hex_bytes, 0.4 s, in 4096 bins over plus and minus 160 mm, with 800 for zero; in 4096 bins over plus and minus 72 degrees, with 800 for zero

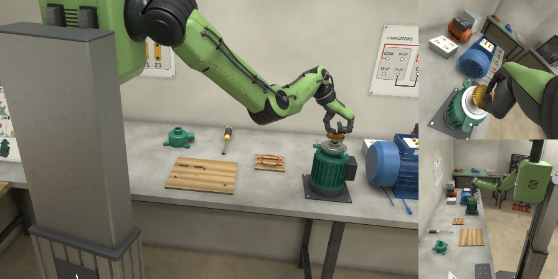R 446 551 1119, 0 100 0, 99 0 -16, 0, tips 16 34 107, 19 54 109, 7 45 74, -10 41 66. Base. Camera 767, 1 46 89, 100 -2 0

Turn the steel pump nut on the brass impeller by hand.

800802808800800800F2A7DD79381F7E888D823800800800800800800800800800
